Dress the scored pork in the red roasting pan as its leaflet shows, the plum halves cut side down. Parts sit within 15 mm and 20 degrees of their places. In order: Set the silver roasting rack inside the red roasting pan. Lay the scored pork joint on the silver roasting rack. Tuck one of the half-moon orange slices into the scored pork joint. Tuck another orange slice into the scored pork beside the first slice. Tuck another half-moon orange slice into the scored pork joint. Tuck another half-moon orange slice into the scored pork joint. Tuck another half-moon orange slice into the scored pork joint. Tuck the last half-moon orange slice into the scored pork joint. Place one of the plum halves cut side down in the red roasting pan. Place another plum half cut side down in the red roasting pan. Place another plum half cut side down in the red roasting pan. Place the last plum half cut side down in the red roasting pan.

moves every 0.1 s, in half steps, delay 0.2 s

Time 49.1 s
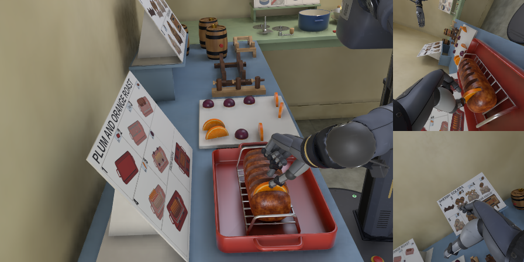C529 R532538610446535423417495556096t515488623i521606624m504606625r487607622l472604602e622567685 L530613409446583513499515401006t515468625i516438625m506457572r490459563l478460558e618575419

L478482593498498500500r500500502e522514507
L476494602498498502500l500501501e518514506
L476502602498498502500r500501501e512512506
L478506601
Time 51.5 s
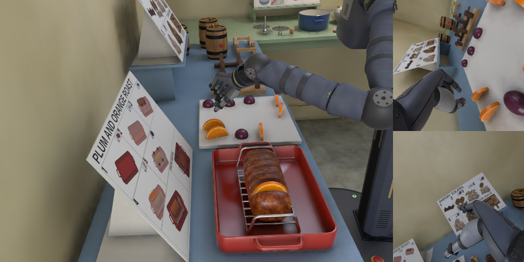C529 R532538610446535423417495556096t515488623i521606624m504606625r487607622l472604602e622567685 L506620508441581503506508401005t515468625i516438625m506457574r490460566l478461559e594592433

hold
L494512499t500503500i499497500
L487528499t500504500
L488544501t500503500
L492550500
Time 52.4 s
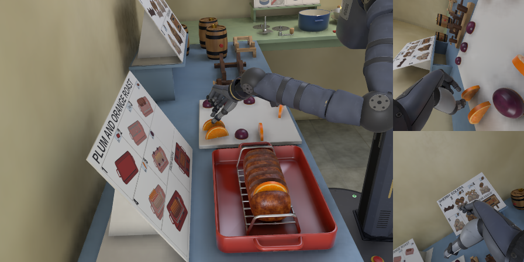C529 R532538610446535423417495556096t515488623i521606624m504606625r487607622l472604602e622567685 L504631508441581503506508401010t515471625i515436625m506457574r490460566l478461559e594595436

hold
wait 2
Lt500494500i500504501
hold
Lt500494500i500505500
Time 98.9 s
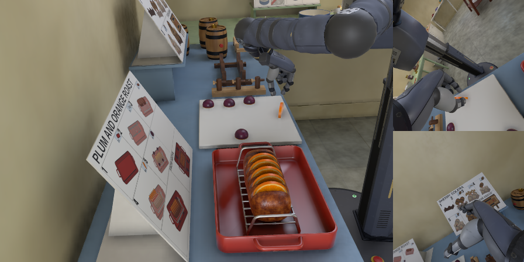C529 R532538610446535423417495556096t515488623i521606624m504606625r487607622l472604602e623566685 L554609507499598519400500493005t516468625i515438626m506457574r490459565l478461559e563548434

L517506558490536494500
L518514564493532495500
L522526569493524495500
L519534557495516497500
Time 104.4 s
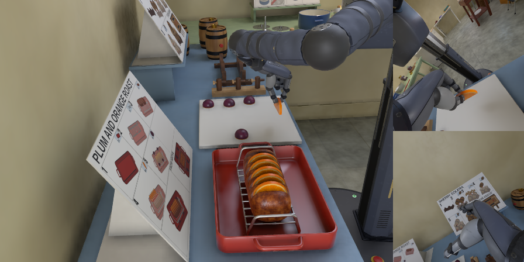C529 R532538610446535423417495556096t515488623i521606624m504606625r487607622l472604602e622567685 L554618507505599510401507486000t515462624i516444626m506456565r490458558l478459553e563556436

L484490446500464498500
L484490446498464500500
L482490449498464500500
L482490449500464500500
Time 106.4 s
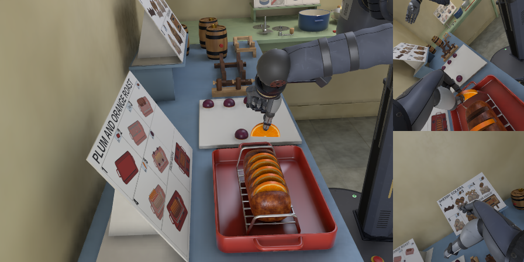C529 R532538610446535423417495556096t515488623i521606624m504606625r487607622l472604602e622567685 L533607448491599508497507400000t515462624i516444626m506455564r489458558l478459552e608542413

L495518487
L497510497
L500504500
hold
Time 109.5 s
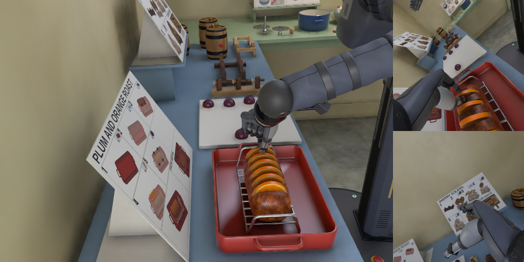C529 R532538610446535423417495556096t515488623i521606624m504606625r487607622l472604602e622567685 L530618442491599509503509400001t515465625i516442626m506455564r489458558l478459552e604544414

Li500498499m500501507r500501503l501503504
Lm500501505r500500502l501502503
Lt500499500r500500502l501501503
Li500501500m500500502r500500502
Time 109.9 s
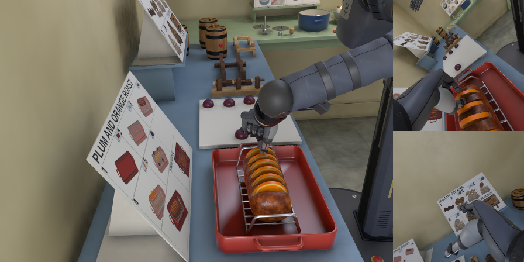C529 R532538610446535423417495556096t515488623i521606624m504606625r487607622l472604602e622567685 L530618442491599509503509400008t515470624i516438625m507456570r490458561l478461556e604544414

Lt500498501m500500502r500500502
L500500502r500500502l500500501
L500498502l500500501
L500488502t500498500
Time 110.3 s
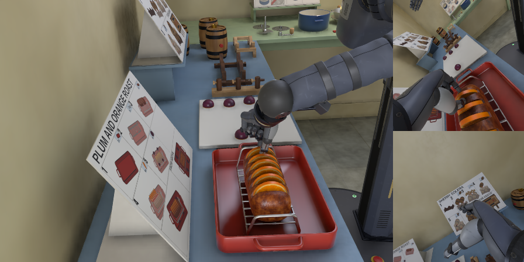C529 R532538610446535423417495556096t515488623i521606624m504606625r487607622l472604602e622567685 L530618442491599509503509400007t515469624i516438625m507457574r490458564l479461558e604544414

L500474500r500501501
L500458500t499500500
L500448500
L500454500r500501501
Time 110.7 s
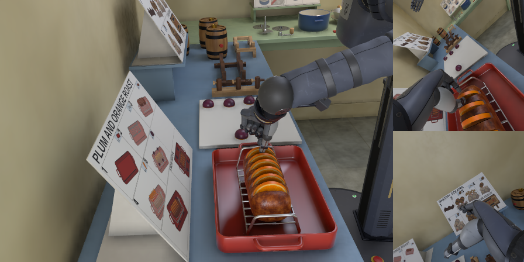C529 R532538610446535423417495556096t515488623i521606624m504606625r487607622l472604602e622567685 L530614442491599509503509400005t515468625i516438625m507457574r490459565l478461559e606544414

L500466500
L500484500
hold
L500500500
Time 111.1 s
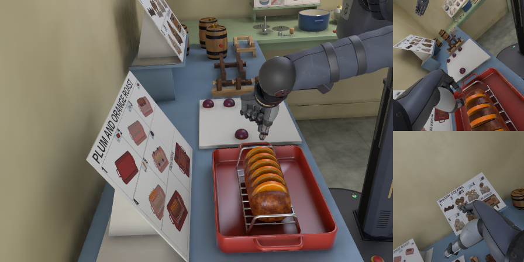C529 R532538610446535423417495556096t515488623i521606624m504606625r487607622l472604602e622567685 L530606442491599509503509400005t515468625i516438625m507457574r490460566l478461559e607543414

hold
Li500499501
Lt500506501i499492502
Lt500519502i499478502
Lt500534501i499465500
Lt500537498i500465497
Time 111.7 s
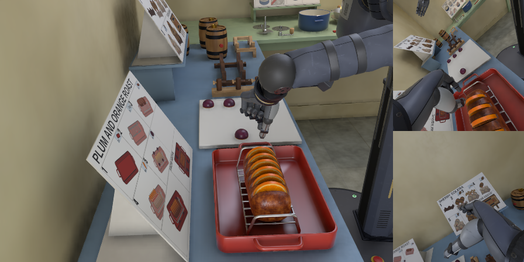C529 R532538610446535423417495556096t515488623i521606624m504606625r487607622l472604602e622567685 L530606442491599509503509400015t515474626i515430627m507457574r490460566l478461559e607543414

Lt501527496i501477496
hold
hold
hold
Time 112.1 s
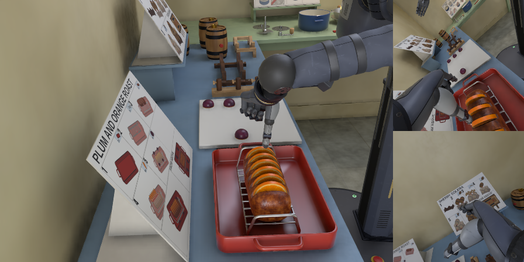C529 R532538610446535423417495556096t515488623i521606624m504606625r487607622l472604602e622567685 L530606442491599509503509400067t515509624i515397625m507457574r490460566l478461559e607543414

hold
L499504515t500491501i500505501
L497510531500500502500t500484501i500511502
L495520552497500505500t500485498i500512501
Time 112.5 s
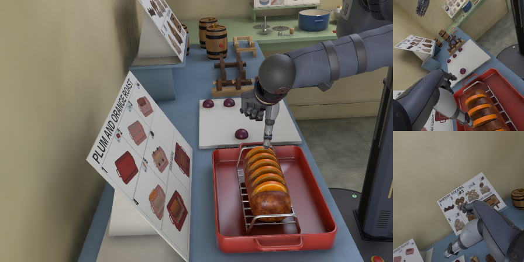C529 R532538610446535423417495556096t515488623i521606624m504606625r487607622l472604602e622567685 L530606443491599509503509400069t516510623i515396624m507457574r490460566l478461559e607543414

L493526571495498507500t499488493i499513495
L493532588496498509500t500488486i500511491
L491534596496496509500t501490485i501513483
L491536598494496510500t500494497i500504498m500500499r500500499
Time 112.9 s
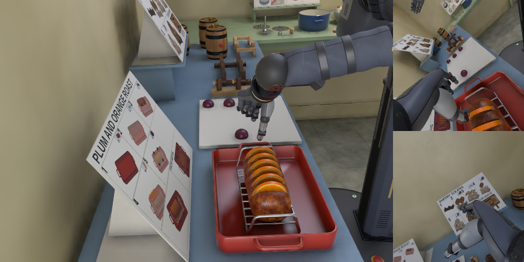C529 R532538610446535423417495556096t515488623i521606624m504606625r487607622l472604602e622567685 L528610455487599507503507400044t515493620i515412623m507457574r490460566l478461559e606543414

L491538598494498512500t500500499i500500496m499500500r500499500
L491540598494498512500t499500499i499499499
L491540596494496510500t500497496i501505495m500500499r500500499l501499499
L491540588496496509500t500499496i500502496m500499500r500501500l500500501
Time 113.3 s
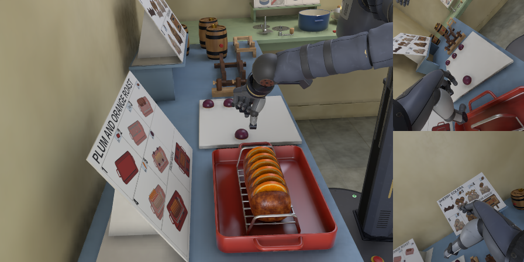C529 R532538610446535423417495556096t515488623i521606624m504606625r487607622l472604602e622567685 L526620478479598501505502400033t516486612i515419613m506457574r490459566l478461559e598547416

L494540575498498509500t500500501i500501500l501500500
L496536548t500498499i500503498m500500498r500500498l500500499
L498528521t500499499i500500499m500501500r500499500l501500500
L499516504t500497498i500503499m500500499r500499499l500500499
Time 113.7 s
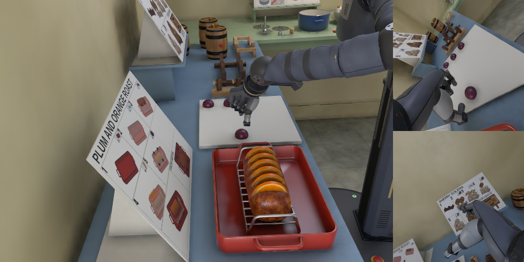C529 R532538610446535423417495556096t515488623i521606624m504606625r487607622l472604602e622567685 L524627493474597499507500400031t516485609i515421611m506456574r490460566l479461559e590552418

L500506502t500497499m500500497r500500497l500500498
L500502500m500500497r500500497l501500497
Lt500503500i500498498m500500502r500500502l500500502
Lr500500502l500500502
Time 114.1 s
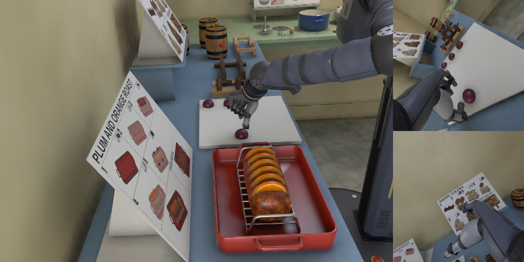C529 R532538610446535423417495556096t515488623i521606624m504606625r487607622l472604602e622567685 L524630495474597499507500400025t516481607i516424610m506456571r490460563l479461557e588554420

Lr500500502l500500503
Lr500500501
hold
hold
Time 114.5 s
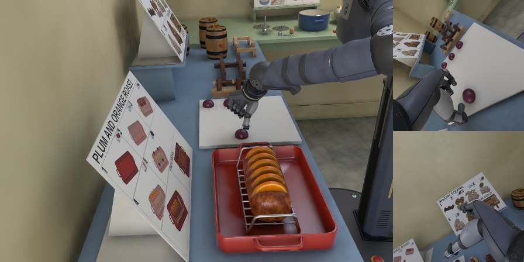C529 R532538610446535423417495556096t515488623i521606624m504606625r487607622l472604602e622567685 L524630495474597499507500400031t516485608i516422608m506456574r490460566l479461560e588554420

hold
Le504514501
Le508520500
Le510522500
Le509524502
Le511526502
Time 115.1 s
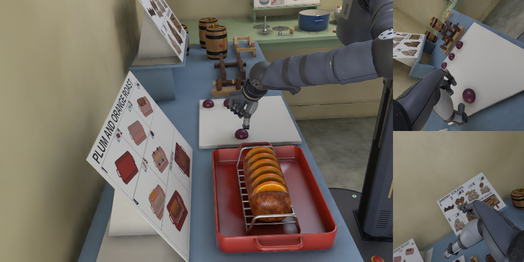C529 R532538610446535423417495556096t515488623i521606624m504606625r487607622l472604602e622567685 L524630495474597499507500400031t516485608i516422608m506456574r490460566l479461560e589558420

Le513526501
Le511528504
Le513530503
Le513534505
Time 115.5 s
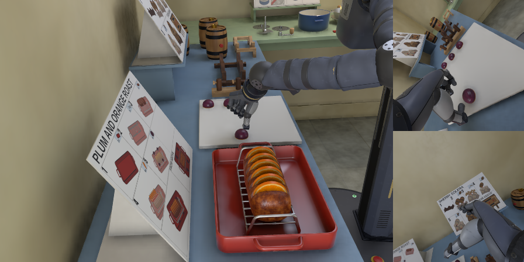C529 R532538610446535423417495556096t515488623i521606624m504606625r487607622l472604602e622567685 L524630495474597499507500400031t516485608i516422608m506456574r490460566l479461560e591562420

L500500502e514542509
Le517546511
Le518550515
Le520554518
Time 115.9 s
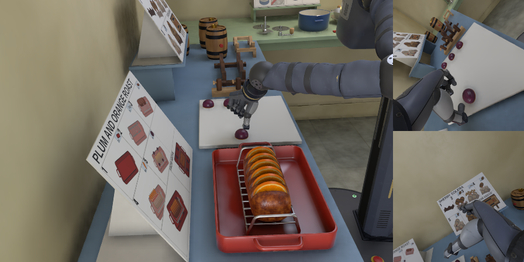C529 R532538610446535423417495556096t515488623i521606624m504606625r487607622l472604602e622567685 L524630495474597499507501400031t516485608i516422608m506456574r490460566l479461560e594569421

Le522560524
Le521568530
Le520572536
Le518572545
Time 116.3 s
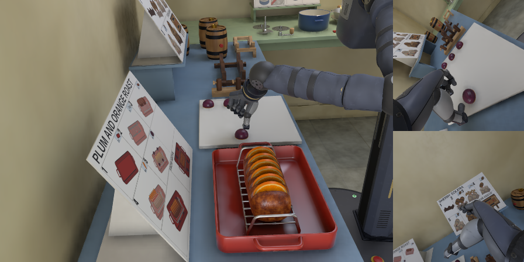C529 R532538610446535423417495556096t515488623i521606624m504606625r487607622l472604602e622567685 L524630495474597499507501400031t516485608i516422608m506456574r490460566l479461560e600585426

Le516572554
L500500500498500500500e513572561
Le510568565
Le505564570
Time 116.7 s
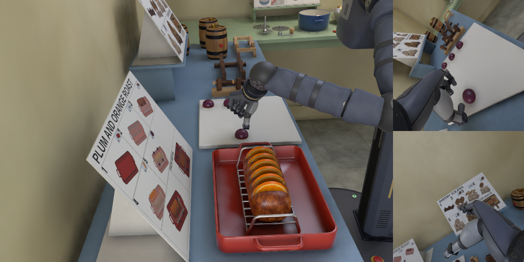C529 R532538610446535423417495556096t515488623i521606624m504606625r487607622l472604602e622567685 L524630495474597499507501400031t516485608i516422608m506456574r490460566l479461560e604600437

Le503554569
hold
Le499510515
hold
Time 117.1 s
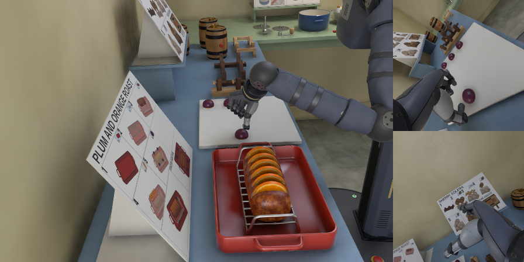C529 R532538610446535423417495556096t515488623i521606624m504606625r487607622l472604602e622567685 L524631495474596499507500400031t516485608i516422608m506456574r490460566l479461560e605610449

hold
hold
L498512498
L498524498
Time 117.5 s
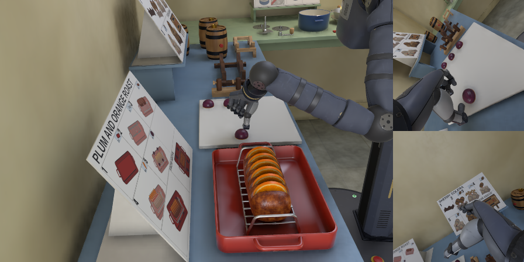C529 R532538610446535423417495556096t515488623i521606624m504606625r487607622l472604602e622567685 L524630495474596498507500400031t516485608i516422608m506456574r490460566l479461560e605611451

L500534498
L500538498500500498500
L498532500
L500522500
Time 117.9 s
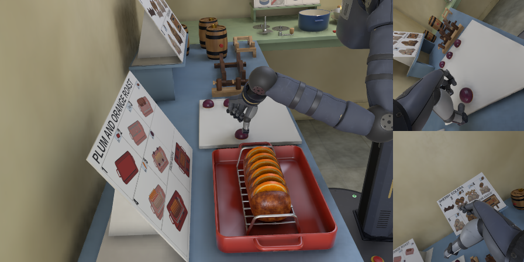C529 R532538610446535423417495556096t515488623i521606624m504606625r487607622l472604602e622567685 L524635495474597498507500400031t516485608i516422608m506456574r490460566l479461560e606612451

L500514500
L500512500
hold
hold
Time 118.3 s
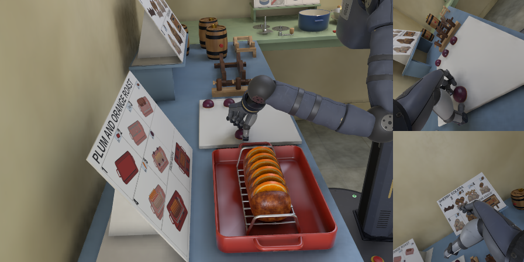C529 R532538610446535423417495556096t515488623i521606624m504606625r487607622l472604602e622567685 L523641495475597498507500400031t516485608i516422608m506456574r490460566l479461560e607613452

L500500500
hold
hold
L500502502t501496499i501505500
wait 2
Lt500495500i500505500
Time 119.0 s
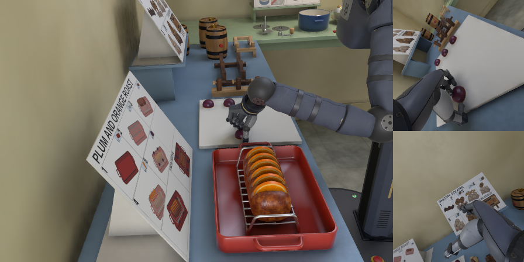C529 R532538610446535423417495556096t515488623i521606624m504606625r487607622l472604602e622567685 L523641495475597498507500400030t516484607i516422608m506456574r490460566l479461560e607613452

Lt500496500i500505500
Li500505500
Lt500500499i500502499
Lt500499499i501503498m500500497r500500498l500500498
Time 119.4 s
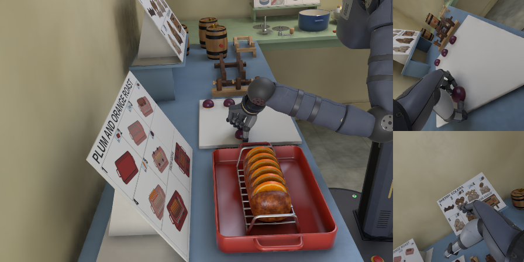C529 R532538610446535423417495556096t515488623i521606624m504606625r487607622l472604602e622567685 L523641495475597498507500400022t516480607i517428608m506456574r490460566l479461560e607613452

Lr500500497
Lt500496499i500504499m500500497l501500497
Lm500500497r500500497
Lm500500497l501499498
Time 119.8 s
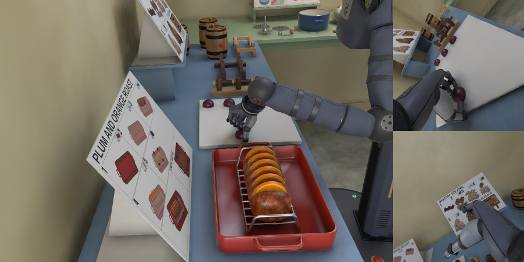C529 R532538610446535423417495556096t515488623i521606624m504606625r487607622l472604602e622567685 L523641495475597498507500400022t516480607i517429607m506456571r490460563l479461558e607613452

L500494500m500500497r500499498l500499498
L500486500
L500478500
L500474498
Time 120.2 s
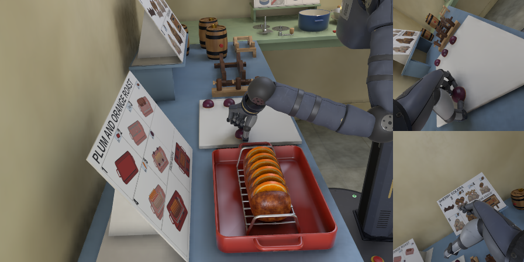C529 R532538610446535423417495556096t515488623i521606624m504606625r487607622l472604602e622567685 L524641495475597498507500400021t516479607i517429608m506456568r490459561l479460555e607613452

L495462489
L492450473e485488487
L486448446500502502500e483480477
L478454421501504504500e484472467
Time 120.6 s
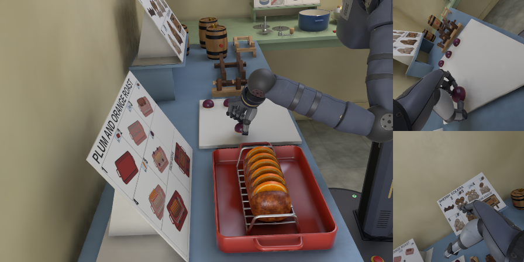C529 R532538610446535423417495556096t515488623i521606624m504606625r487607622l472604602e622567685 L523634493474597498507500400021t516479607i517429608m506456568r490459561l479460555e605611450

L474460403501504504500e483466463
L473468399499504504500e484466465
L473478397499506504500
L471486398499506504500
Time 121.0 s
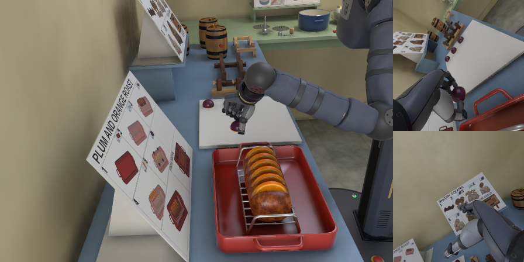C529 R532538610446535423417495556096t515488623i521606624m504606625r487607622l472604602e622567685 L518623473471596499504500400021t516479607i517429608m506456568r490459561l479460555e601604442

L471496398499504504500
L474514401499504504500
L477542415
L481568434498502502500
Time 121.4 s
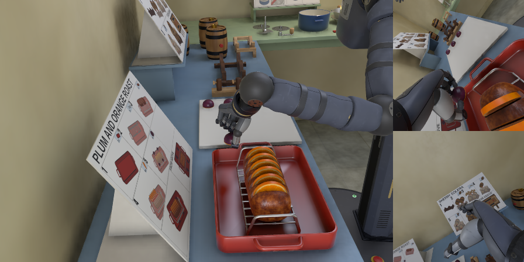C529 R532538610446535423417495556096t515488623i521606624m504606625r487607622l472604602e622567685 L511623451468595500500500400021t516479607i517429608m506456568r490459561l479460555e597597437

L490576463
L495568487
L500550498
L502532502
